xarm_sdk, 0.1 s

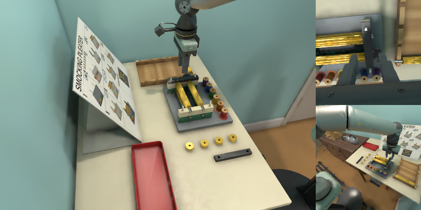R 529 -359 139, 0 0 -100, -1 -100 0, 35. Camera 761 275 612, -15 -69 -71, -98 22 -1
arm.set_servo_cartesian([528.5, -359.5, 139.1, -179.8, 0.0, -0.4])
arm.set_gripper_position(270)

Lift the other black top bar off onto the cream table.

arm.set_servo_cartesian([528.6, -359.4, 134.5, -179.9, 0.0, -0.4])
